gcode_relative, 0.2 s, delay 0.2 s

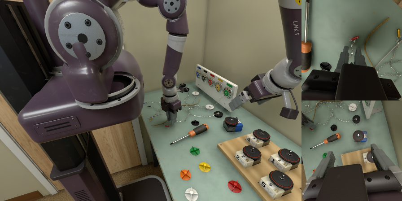R 493 -131 206, 3 55 -83, 100 -6 0, 94. L 291 81 32, 1 0 -100, -35 94 -1, 19. Base. Camera 92 -475 528, 16 83 -53, 96 -25 -11

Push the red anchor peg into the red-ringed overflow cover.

T2 G91 G1 X0.0 Y0.6 Z-6.3 A0.0 B0.2 C1.5 S18.5
